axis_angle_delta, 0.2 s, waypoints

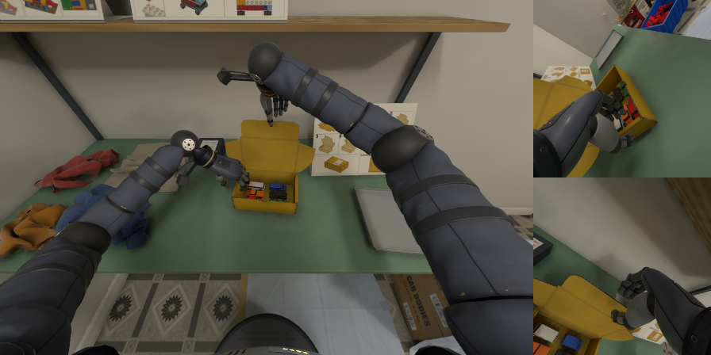R 673 -15 296, 12 -11 -99, 98 -12 13, 34, tips 15 22 124, 21 71 125, 4 72 125, -12 72 121, -28 74 109. L 551 117 95, 21 -2 -98, 12 99 0, 36, tips 15 -21 124, 21 -73 126, 4 -72 125, -12 -73 121, -28 -75 110. Base. Head 0 46. Camera 131 0 573, 70 0 -72, 0 -100 0

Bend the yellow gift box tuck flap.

right position: 0.5 0.2 -0.3; rotation: 0.30 -0.90 0.33 0.4; gripper: 3.4; thumb: 0.0 0.0 0.0; middle: 0.0 -0.1 0.0; ring: 0.0 0.1 0.0; little: 0.0 0.0 0.0
left position: -0.1 0.0 0.0; rotation: -0.52 0.55 0.65 0.4; gripper: 3.5; thumb: 0.0 0.0 0.0; index: 0.0 0.1 -0.1; ring: 0.0 0.0 0.1; little: 0.0 0.0 0.0
base: 0.1 0.0 0.0
head: 0.9 0.2
